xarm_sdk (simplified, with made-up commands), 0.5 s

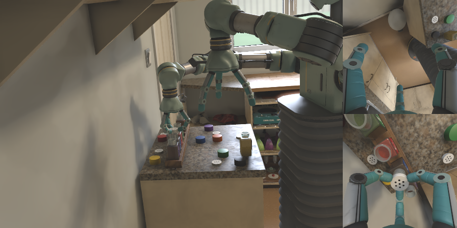R 629 -118 117, 0 0 -100, -34 94 0, 33, tips 0 -25 132, 21 12 131, -21 12 131. L 483 225 317, 0 0 -100, 0 -100 0, 142, tips 0 82 147, 71 -41 147, -71 -41 147. Base. Camera 661 1161 568, -2 -96 -28, -99 5 -10
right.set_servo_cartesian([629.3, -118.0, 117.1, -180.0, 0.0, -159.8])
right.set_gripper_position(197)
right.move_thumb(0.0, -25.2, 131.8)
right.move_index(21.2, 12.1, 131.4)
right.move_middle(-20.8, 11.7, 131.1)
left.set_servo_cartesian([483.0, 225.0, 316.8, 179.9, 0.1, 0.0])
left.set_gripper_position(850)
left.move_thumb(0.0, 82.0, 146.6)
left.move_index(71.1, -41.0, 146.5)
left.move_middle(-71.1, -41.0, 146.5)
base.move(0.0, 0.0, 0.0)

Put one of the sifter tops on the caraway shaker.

right.set_servo_cartesian([629.8, -119.4, 113.4, -180.0, 0.0, -159.8])
right.set_gripper_position(109)
right.move_thumb(0.0, -19.7, 129.2)
right.move_index(13.5, 7.9, 127.4)
right.move_middle(-14.3, 8.0, 127.8)
left.set_servo_cartesian([483.1, 224.8, 316.7, 180.0, 0.2, 0.0])
base.move(-0.1, -0.1, 0.0)
